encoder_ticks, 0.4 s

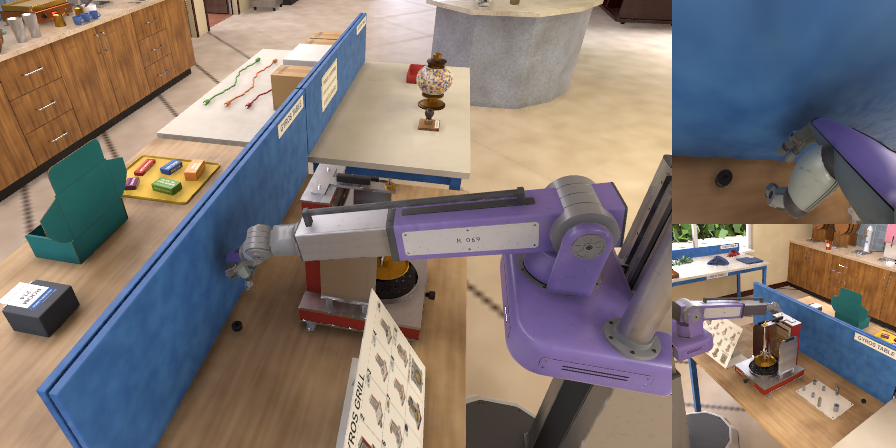R joints -3 77 184 -31 -50 50, 798 -28 160, -1 -5 -100, 83 -56 2, 40, tips 15 20 122, 24 75 123, 6 75 123, -8 32 78, -18 32 70. Torso joints 707. Base. Camera 334 810 1021, 19 -79 -59, -97 -23 -1
2017,2926,184,1693,1477,2619,40,15,20,122,24,75,123,6,75,123,-8,32,78,-18,32,70,707,0,0,2048

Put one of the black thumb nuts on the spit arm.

1975,2879,238,1622,1394,2882,40,15,20,122,24,75,123,6,75,123,-8,32,78,-18,33,70,707,0,0,2048
